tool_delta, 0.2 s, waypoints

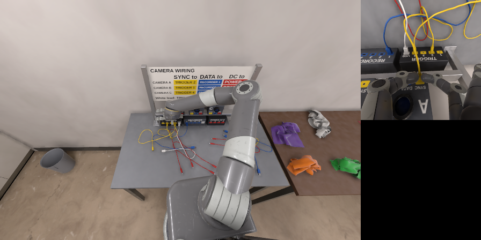R -61 818 675, -6 88 47, -100 -8 3, 3, tips 0 -17 159, 30 124 158, 0 10 160, -30 126 156. Base. Camera 988, 0 79 62, 100 0 0

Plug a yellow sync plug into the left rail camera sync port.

R491500505500500500497t500519487i500500500m500471478r500500500
